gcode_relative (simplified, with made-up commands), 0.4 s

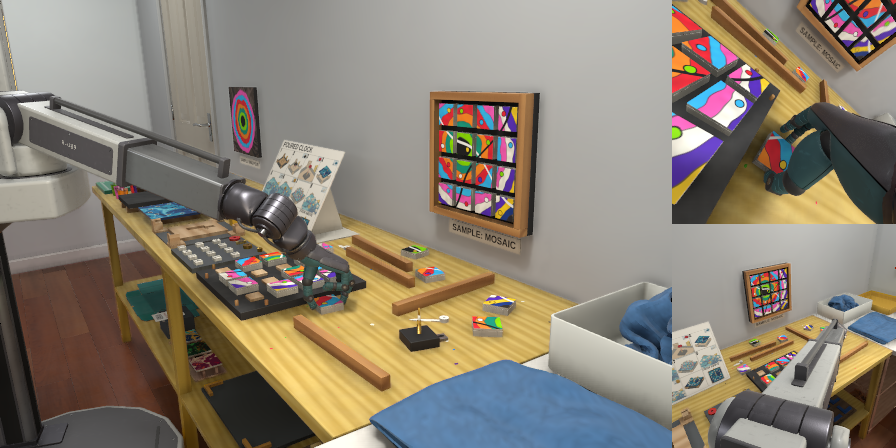R 672 -399 819, 0 1 -100, 97 23 0, 56, tips 16 12 122, 24 90 123, 6 76 124, -9 32 79, -18 32 70. Base. Camera 448 -1498 1289, 21 94 -26, 97 -23 -4

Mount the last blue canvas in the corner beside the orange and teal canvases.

G91 G1 X0.0 Y0.0 Z0.0 A0.0 B0.0 C0.0 S31.9
M100 (thumb) 1.3 21.5 -4.9
M100 (index) -1.4 -13.3 0.4
M100 (middle) -1.1 -10.6 -4.6
M100 (ring) 0.0 -1.2 -4.9
M100 (little) 1.9 -1.5 -5.3
